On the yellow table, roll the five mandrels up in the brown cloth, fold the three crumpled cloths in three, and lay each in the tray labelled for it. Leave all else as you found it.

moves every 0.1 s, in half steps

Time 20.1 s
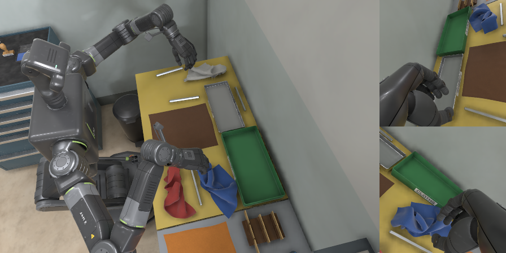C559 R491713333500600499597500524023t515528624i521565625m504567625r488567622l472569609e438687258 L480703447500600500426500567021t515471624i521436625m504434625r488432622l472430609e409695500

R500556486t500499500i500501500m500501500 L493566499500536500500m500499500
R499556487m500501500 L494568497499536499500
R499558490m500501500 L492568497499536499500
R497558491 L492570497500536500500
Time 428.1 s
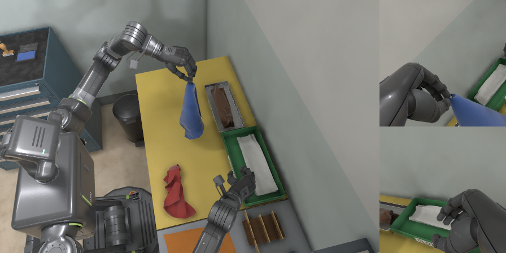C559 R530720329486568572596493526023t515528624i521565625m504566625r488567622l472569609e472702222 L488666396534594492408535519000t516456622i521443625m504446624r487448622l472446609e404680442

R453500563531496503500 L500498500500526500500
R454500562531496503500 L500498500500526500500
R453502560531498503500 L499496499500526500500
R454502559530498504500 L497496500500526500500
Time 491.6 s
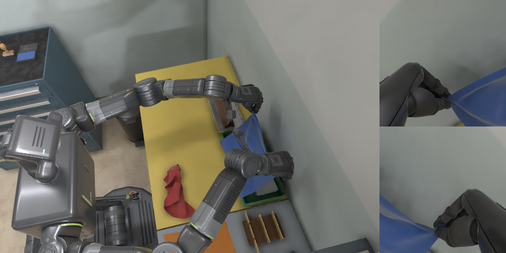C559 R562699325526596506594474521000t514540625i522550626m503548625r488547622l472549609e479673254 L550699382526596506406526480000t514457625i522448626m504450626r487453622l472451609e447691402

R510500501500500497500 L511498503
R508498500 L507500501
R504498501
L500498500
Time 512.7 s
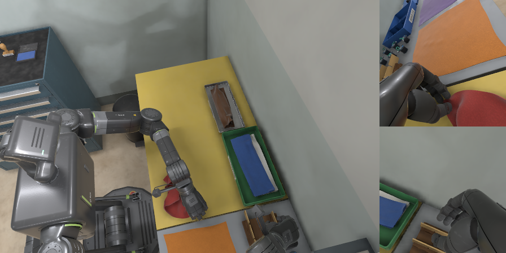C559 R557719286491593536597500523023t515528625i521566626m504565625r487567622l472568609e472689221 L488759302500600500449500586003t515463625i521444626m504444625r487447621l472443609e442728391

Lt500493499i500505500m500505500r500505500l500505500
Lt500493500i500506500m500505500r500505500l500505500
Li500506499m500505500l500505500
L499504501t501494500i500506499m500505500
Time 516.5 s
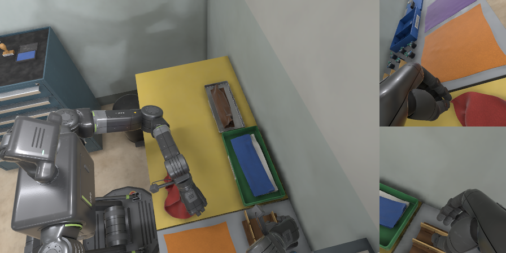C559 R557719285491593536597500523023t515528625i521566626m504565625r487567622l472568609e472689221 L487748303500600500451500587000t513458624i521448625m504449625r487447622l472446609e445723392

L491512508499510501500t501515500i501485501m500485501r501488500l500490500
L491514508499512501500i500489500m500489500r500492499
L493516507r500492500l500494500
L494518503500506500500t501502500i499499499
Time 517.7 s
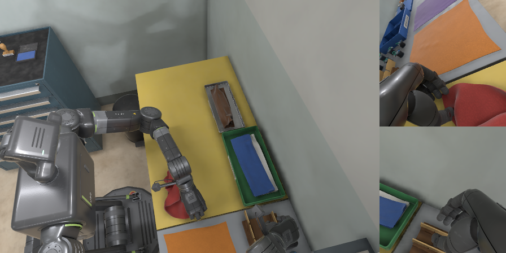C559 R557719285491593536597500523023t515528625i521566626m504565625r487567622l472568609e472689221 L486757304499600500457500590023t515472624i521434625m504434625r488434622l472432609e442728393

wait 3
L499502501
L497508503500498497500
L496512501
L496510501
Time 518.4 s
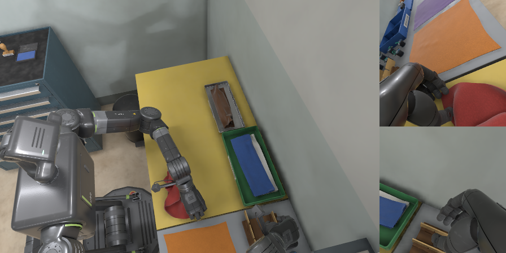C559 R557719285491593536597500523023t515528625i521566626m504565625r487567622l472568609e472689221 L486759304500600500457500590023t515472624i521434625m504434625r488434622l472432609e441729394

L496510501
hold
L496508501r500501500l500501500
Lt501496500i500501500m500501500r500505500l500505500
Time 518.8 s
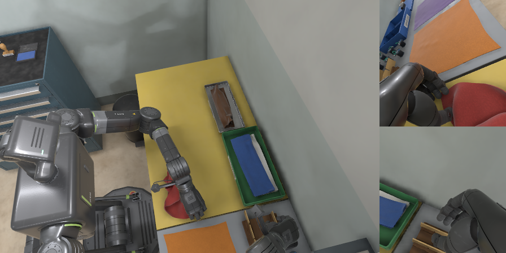C559 R557719286491593536597500523023t515528625i521566626m504565625r487567622l472568609e472689221 L486759304501600500456501590023t515472624i521435625m504434625r488434622l472432609e441729394

L499506501t501492498i500504499m500502499
Lt501491498
Lt501494499r500502500l501502500
Lt500499500i500501500
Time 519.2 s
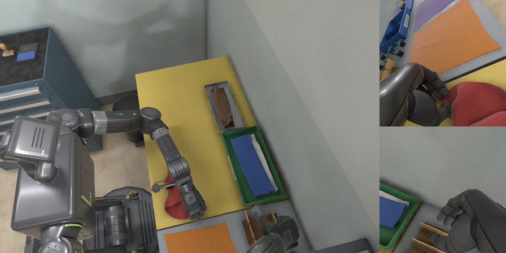C559 R557720285491593536597500523023t515528625i521566626m504565625r487567622l472568609e472689221 L486759304501600500457501590013t516465623i521438624m504436624r488439622l473437609e441729393

Lm500500501
Lt500502501i500500501r500501500l500501500
Lt500498500i500502500m500501500
Lt501492498i500505499m500503499r500501500l500501500
L496506504t501491497m500504499r500502500l500502500
Li500505499
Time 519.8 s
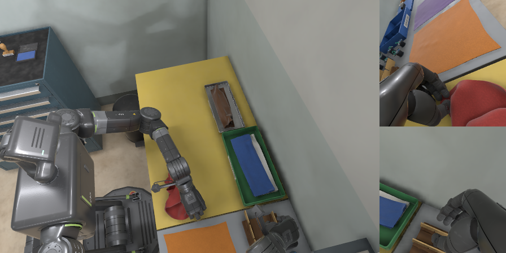C559 R557719285491593536597500523023t515528625i521566626m504565625r487567622l472568609e472689221 L486759304501600500457501590003t516458621i521442623m504439624r488441622l473439609e441729394

Lt500496499l500502500
Lm500501500r500501500
L497506503t500498500i500502500r500501500l500501500
Lm500502501r500502500l500501500
Lt500497499m500502500l500501500
L497506503i500503499r500502500l500502500
Lt500496499m500501500
hold
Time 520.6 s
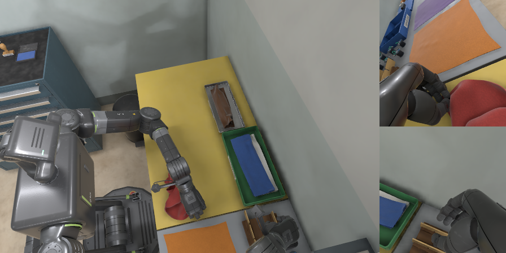C559 R557719285491593536597500523023t515528625i521566626m504565625r487567622l472568609e472689221 L486759304501600499457501590000t516457621i521444623m504443624r488444622l472443609e441729394

L497504503
Li499503500m500501500r500501500
L497506503l500501500
Lt500496499i499504499
L497506503i500504499m500501500r500501500
Ll500501500
Lt501495498i500504499m500501500
Lm500502500r500501500l500501500
hold
L499498501500500500500i500503499
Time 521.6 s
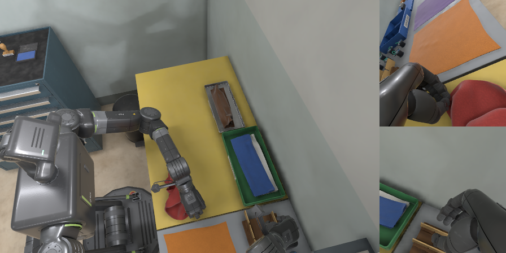C559 R557719286491593536597500523023t515528625i521566626m504565625r487567622l472568609e472689221 L486759304501600499457501590000t516455621i521446624m504444624r488446622l472445609e441729394

L497494503
L497490503
L497478503l500501500
L497468503t501496499r500501500
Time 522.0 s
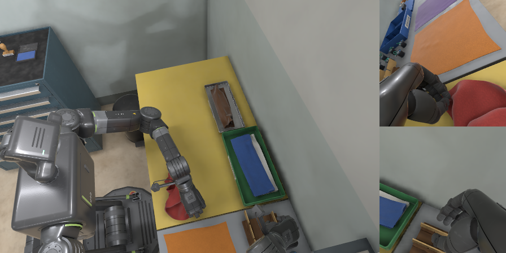C559 R557719286491593536597500523023t515528625i521566626m504565625r487567622l472568609e472689221 L486757304501600499456501590000t515455621i521445624m504445624r488447622l472445609e441728394

L497462503
L497462503501500501500i500504499
L499460504m500501500
L497468506t500505503i500501501m500502501r500505500l500505500
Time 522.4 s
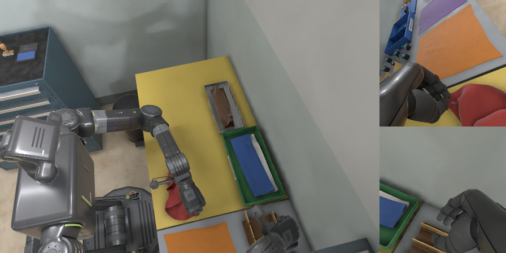C559 R557719285491593536597500523023t515528625i521566626m504565625r487567622l472568609e472689221 L486751305500600500456500590000t515454621i521445624m504445624r488448622l472446609e443725394

Li500502501r500502500l500501500
R497498503 Lt500503503i500503501m500503501
Li500503500m500501500l501499500
Lt500502500i499500500m500498500r499498500l500499500
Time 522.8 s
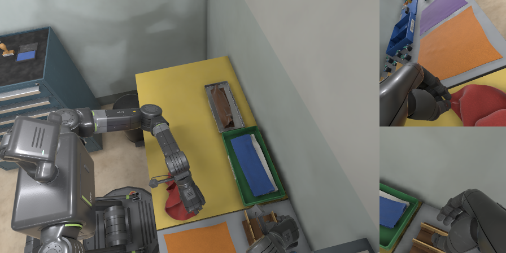C559 R557719286491593536597500523023t515528625i521566626m504565625r487567622l472568609e472689221 L486749305500600500456500590000t515459625i521447626m504448625r488450622l472447609e444724394

R497496500 L499500501500498500500t500507500i500494500m500492500r499492501l499493501
L501504501t500514500i500488501m500488500r500488501l498486500
L503508503500496500500t500516500i500485500m500488500r501485500l500485500
L503512503500496500500i500488499m500489500r501490499
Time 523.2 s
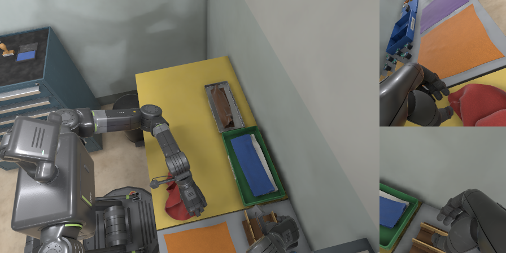C559 R557719285491593536597500523023t515528625i521566626m504565625r487567622l472568609e472689220 L486750305500600500455500589018t515470625i521437626m504437625r488439622l471435610e443724394

L501512501r500492499l501492500
L501512501i500497500r499495500
L499512501
L499514501r500498500
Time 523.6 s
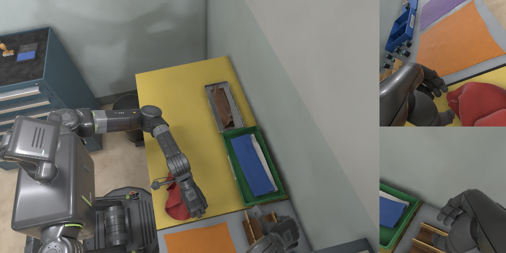C559 R557719285491593536597500523023t515528625i521566626m504565625r487567622l472568609e472689220 L487752305500600500454500589031t515476624i521430626m504430625r487430622l472428610e443726394

L497516503
L499516501
L497514503
L497512500
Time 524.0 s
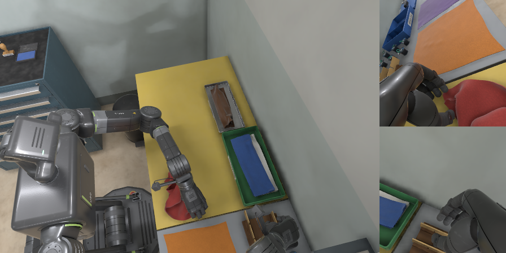C559 R557719285491593536597500523023t515528625i521566626m504565625r487567622l472568609e472689220 L487756305500600500454500589032t515477624i521430626m504430625r488429621l472427610e442727394

L497508500
L497506500
L499502501
hold
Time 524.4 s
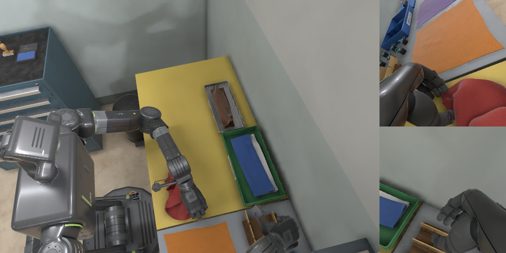C559 R557719285491593536597500523023t515528625i521566626m504565625r487567622l472568609e472689220 L487758305500600500454500589032t515477624i521430626m504430625r488429621l472427610e441728394

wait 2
L497500503
L497504503499498499500
L496510501
L496512501
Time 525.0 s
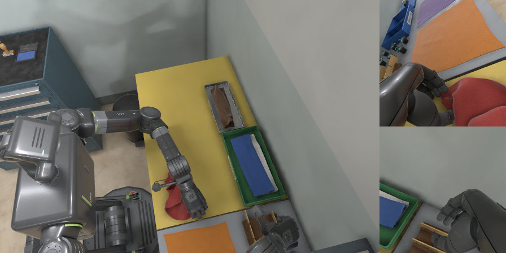C559 R557719285491593536597500523023t515528625i521566626m504565625r487567622l472568609e472689220 L487759305500600500453500588032t515477624i521430626m504430625r488429621l472427610e441729394

L496512501
Lt501499500
hold
L496508501
hold
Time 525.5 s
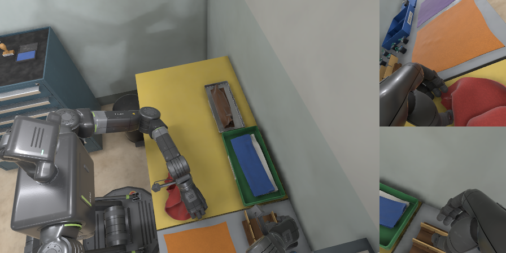C559 R557719285491593536597500523023t515528625i521566626m504565625r487567622l472568609e472689221 L487759305501600499453501588031t514477624i521430626m504430625r488429621l472427610e441729394

hold
hold
L496506501t501496501i500505500m500504501r500504500l501505499
Lt501496500m500504500r500505500
Lt501495500i500506500m500505500l500505500
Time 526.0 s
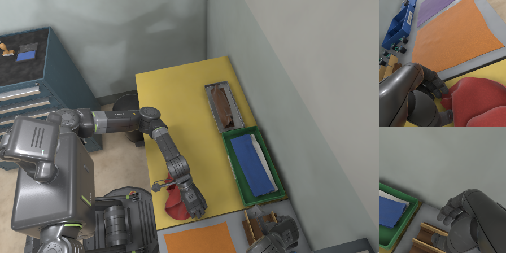C559 R557719285491593536597500523023t515528625i521566626m504565625r487567622l472568609e472689221 L487759305501600500453501588027t514476625i521434626m504434625r488433621l473432609e441729394

L497506500t501493500i500506500m500506500r500505500l500505500
Li500506500r500505500
Lt501495500i500506500m500505500r500505500l500505500
L497504503t500494500i500506500m500506500r500505500l500505500
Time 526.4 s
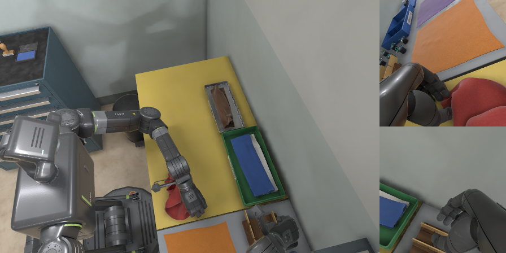C559 R557719285491593536597500523023t515528625i521566626m504565625r487567622l472568609e472689221 L487759305500600500453501588016t515471625i521440626m504440625r488439622l472437609e441729394

Lt500493500i500506500r500505500l500505500
Lt500493500i500507500m500505500r500505500l500505500
Lt500492499i500507499m500506499r500505500l500505500
Lt501492499i500507499m500506500r500505500l500505500
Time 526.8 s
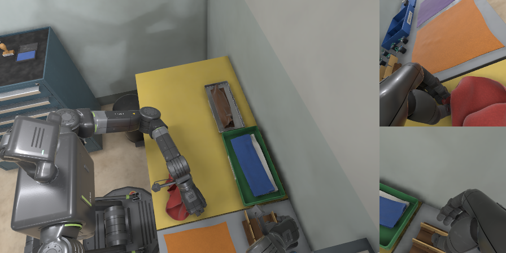C559 R557719285491593536597500523023t515528625i521566626m504565625r487567622l472568609e472689221 L487759305500600500453500588003t514465625i521447626m504447625r488445622l472443609e441729394

Lt501492499i500507498m500505500r500505500l500505500
L497506500t501493499m500505500r500505500l500505500
Lt501495498i500503499m500502499r500506500l501505500
Lt501490497i499506498m501503499
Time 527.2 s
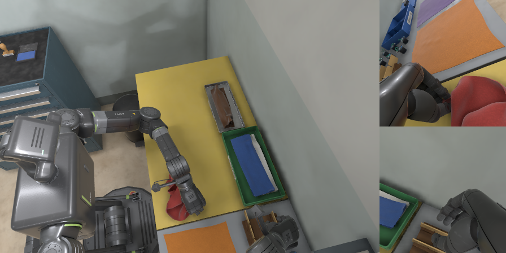C559 R557719285491593536597500523023t515528625i521566626m504565625r487567622l472568609e472689221 L487759305501600500453501588000t514464625i521449626m503450625r488451622l472449609e441729394

Lt502485495i499508497m501503498
Ll500501500
L499504501i499508497
hold
hold
hold
hold
L496506501
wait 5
L499504501
hold
hold
hold
L497506500
hold
hold
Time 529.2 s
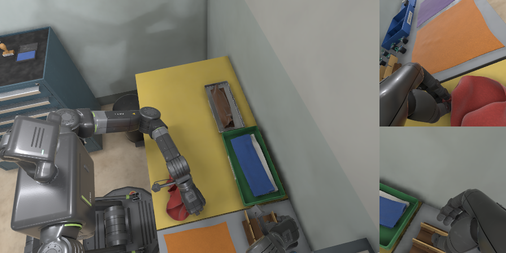C559 R557719285491593536597500523023t515528625i521566626m504565625r487567622l472568609e472689221 L487759305501600500453501588000t514463625i521449626m504451625r488453622l472451609e441729394

hold
hold
L497504503
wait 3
Lt502484495i499510497m500503499
Lt502481494i499511496m500504498
L497500500t502481493
L497494500
L497484500t502481493i498512496
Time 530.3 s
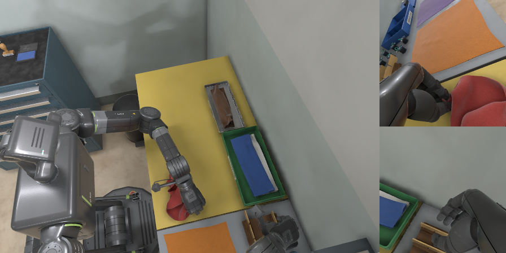C559 R557719285491593536597500523023t515528625i521566626m504565625r487567622l472568609e472689221 L486759305500600500453500588000t514462625i522449626m504453624r488453622l472451609e441729394

L499474501
L497468503
L497466503
L497466503
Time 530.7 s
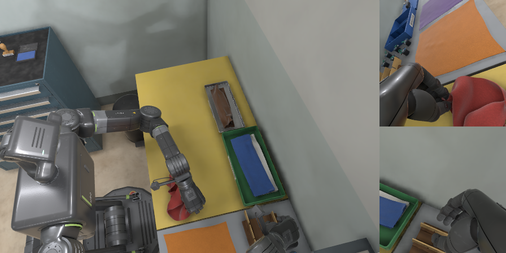C559 R557719285491593536597500523023t515528625i521566626m504565625r487567622l472568609e472689220 L486754305500600500453501588000t514460625i522448626m504454624r488453622l472451609e442727394

L499466504
L497468506
L499468507
L499468507
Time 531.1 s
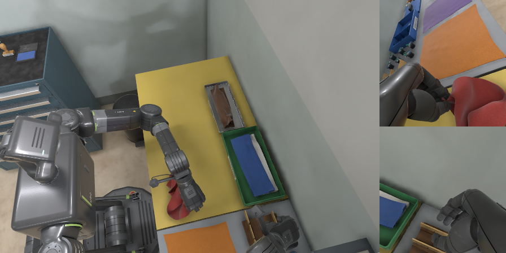C559 R557719285491593536597500523023t515528625i521566626m504565625r487567622l472568609e472689220 L486748306500600500453501588000t514460624i522448626m504454624r488453622l472451609e443724395

L499470507
L497476506
L497482506
L497488503
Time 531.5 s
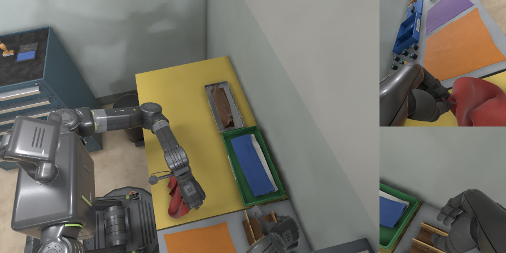C559 R557719285491593536597500523023t515528625i521566626m504565625r487567622l472568609e472689220 L486743307500600500453501588000t514460624i522448626m504454624r488453622l472451609e444722395

hold
hold
hold
hold
Rt500495500i500504500m500505500r500504500l500505500 L499490504500498500500
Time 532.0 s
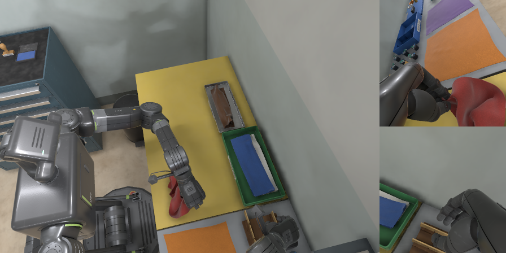C559 R557719285491593536597500523023t515528625i521566626m504566625r487567622l472568609e472689220 L487743307500600500453500588000t514460624i522448626m504454624r488453622l472451609e444721395

R499496501503500500500t500493500i500507500m500507500r500507500l500507500 L499480507501496499500
R497494500504500501500r500506500 L499470510501492496500
R496492501506500503500 L498466513503490494500
R496492501506498503500 L498460516503490494500
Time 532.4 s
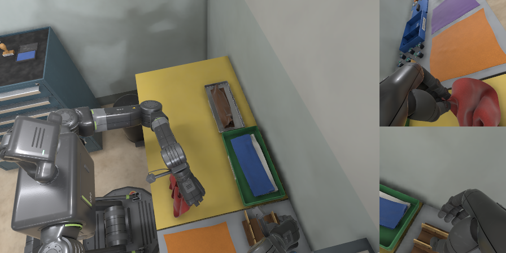C559 R557719285490592539597500523036t515522624i521573626m504572625r487573622l472575609e472690220 L487738309503600501449500586000t514460624i522448626m504454624r488453622l472451609e445719396

R494494503507498501500 L498454516503490494500
R494494503507498501500 L498450518503488494500
R493492501508500503500 L498446521504486493500
R491490503511498503500 L498442524504484493500
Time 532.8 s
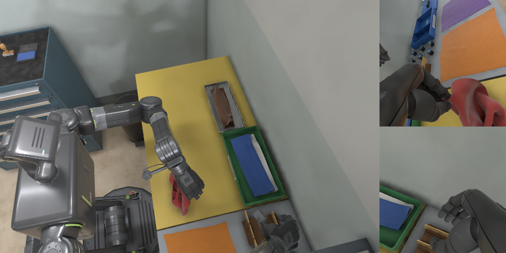C559 R556718286488589544597501524036t515521624i521573626m504572625r487573622l472575609e471690220 L487728312507600504442501581000t514460624i522448626m504454624r488453622l472451609e446714397

R490490504513498504500 L501438527504482493500
R490492504513498504500 L500434531506480492500
R490490504514498506500 L500432534506480492500
R489492506516498504500 L498432535506480489500
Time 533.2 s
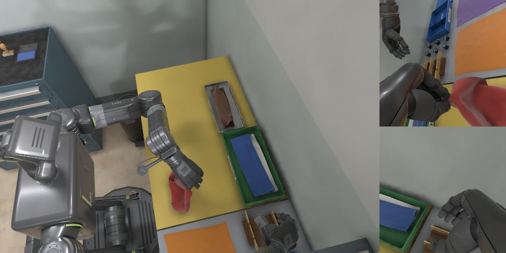C559 R554716287485584551597501526036t515521624i521573626m504572625r487573622l472575609e471692219 L488716318511599508432502573000t513460624i522448626m504454624r488453622l472451609e447706399

R487492507517498506500 L500434537506480489500
R483492511517498506500 L500436540507478490500
R479490515520496506500 L501434541506478492500
R474492520521496507500 L501436544507478490500
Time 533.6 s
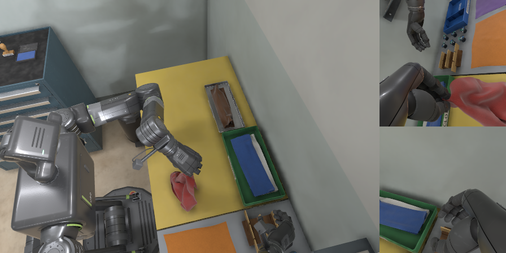C559 R552715289481578559596502528036t515521624i521573626m504572625r487573622l472575609e470694217 L488705325516598513423504564000t513460624i522448626m504454624r488453622l472451609e447697401

R472492520521496507500 L501438547506478489500e494450517
R467492524521498507500 L501438550506476489500
R466492528524496507500 L501438550506476489500
R462492532525496509500 L501440552506476489500e483438522
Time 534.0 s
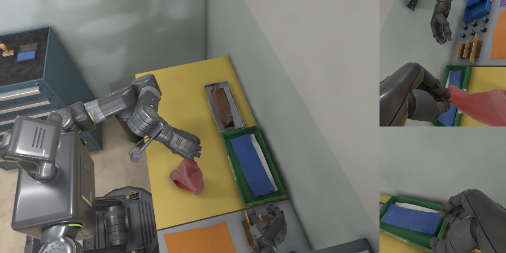C559 R546714293477568570595502530036t515521624i521573626m504572625r487573622l472575609e468698214 L489694334520596519415508552000t513460624i522448626m504454624r488453622l472451609e446688405

R462494532525496509500 L501442552507478490500e476432529
R460494534523496509500 L501444555507478490500e469426534
R459496538521496507500 L500446554506476489500e470438529
R460500539521496507500 L500450557506476489500e472448525
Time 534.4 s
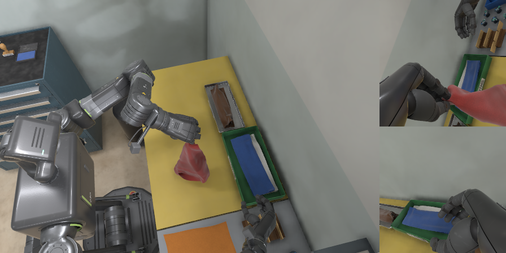C559 R539713300471555579594502533036t515521624i521573626m504572625r487573622l472575609e466702212 L490683344524593527409512539000t513459624i522448626m504454624r488453622l472451609e441675410

R460498539521498507500 L500450557506476489500e467444524
R461498541521498507500 L500452557507478490500e467452524
R459500543521496507500 L500454557506478489500e463450522
R457502548521496507500 L498458558506478489500e463456522
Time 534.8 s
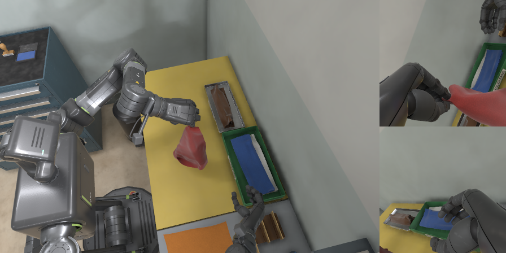C559 R531712309467540585594502535036t515521624i521573626m504572625r487573622l472575609e464707211 L491673357526590535405518524000t513459624i522448626m504453624r488453622l472451609e435665415

R456504552520496506500 L500460559506478489500e464462521
R456500555520498506500 L500460559507478490500e476478515
R454502556518496507500 L498462561507478490500e474478514
R454500556518496507500 L498464558506480489500e466470517
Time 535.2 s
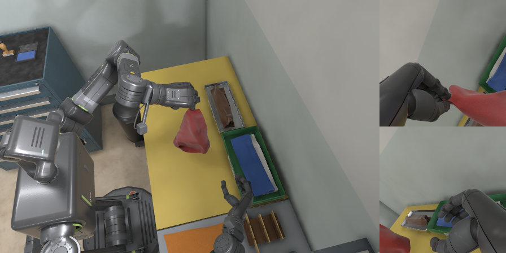C559 R523713319464527589593501537036t515521624i521573626m504572625r487573622l472575609e463712212 L491666368526587543403524510000t512459624i522448626m504453624r488453622l472451609e429660418

R453500558517498506500 L495466558504480490500e464472518
R456500555516498504500 L497470554504482490500e474484514
R460500553513498504500 L497474551504482493500
R464500549513498504500 L498478547504486493500
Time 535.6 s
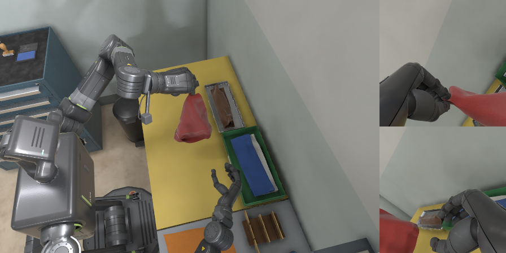C559 R515713330462517591592501539036t515521624i521573626m504572625r487573622l472575609e464716215 L491661378525584548404529500000t512459624i522448626m504453624r488453622l472451609e423656421

R467498546511498503500 L498480541504486493500
R469500539508498503500 L497482537504488493500
R471498537508498503500 L497484531504490496500
R476500529 L496486527503492497500
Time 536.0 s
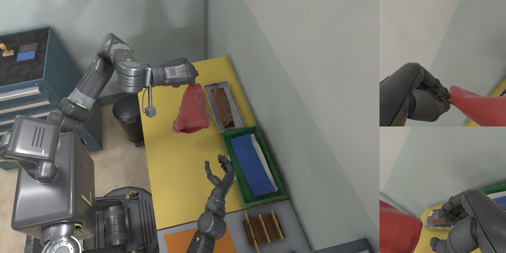C559 R510713337460512591592500540036t515521624i521573626m504572625r487573622l472575609e465718218 L491658385525582551406533494000t512459624i522448626m504453624r488453622l472451609e421655423

R480500525506500503500 L497490523503492497500
R487498515504500501500 L497494514
hold
hold
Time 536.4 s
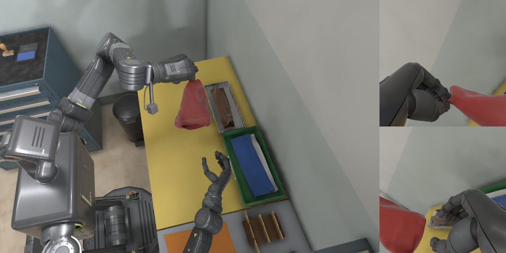C559 R507713340460508591592500540036t515521624i521573626m504572625r487573622l472575609e466720220 L491657388524581553406534491000t512459624i522448626m504453624r488453622l472451609e420655424

hold
hold
hold
R499498499
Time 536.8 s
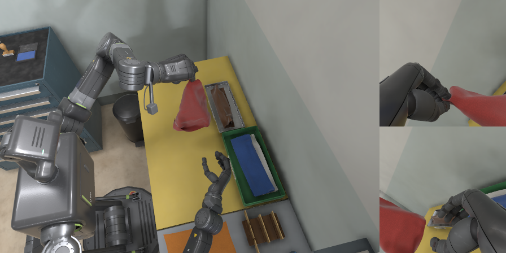C559 R508713340460509591592500540036t515521624i521573626m504572625r487573622l472575609e466720219 L491657388524581553406534491000t512459624i522448626m504453624r488453622l472451609e420655424

L497498497
R499498499 L497498497499500499500
hold
hold
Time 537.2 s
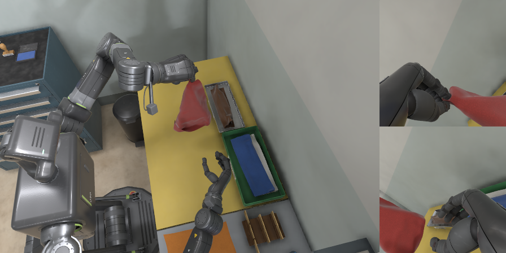C559 R508713340460509591592500540036t515521624i521573626m504572625r487573622l472575609e465720219 L491657388524581553406534491000t512459624i522448626m504453624r488453622l472451609e420655424

hold
hold
hold
hold
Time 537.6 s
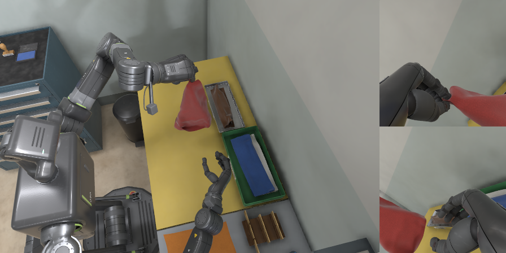C559 R508713340460509591592500540036t515521624i521573626m504572625r487573622l472575609e465720219 L491657388525581553406534491000t512459624i522448626m504453624r488453622l472451609e420655424

hold
hold
hold
hold
